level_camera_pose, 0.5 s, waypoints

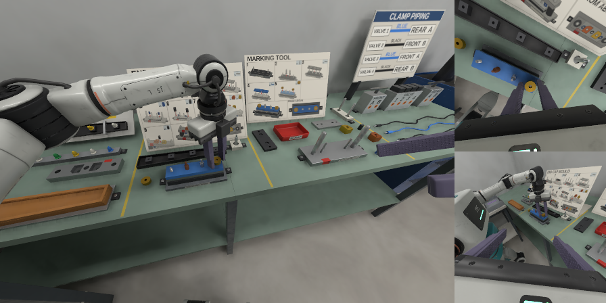R 273 171 152, -86 47 21, 41 38 83, 128. L -35 360 332, 0 100 0, 69 0 72, 37. Base. Head 2 44. Camera 427, 0 70 72, 100 0 0
R568543288414547521541538583128 L491590333500600500569500572037 B500500500 E500500

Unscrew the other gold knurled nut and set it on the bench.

L491590333500600500596500473037 E498500
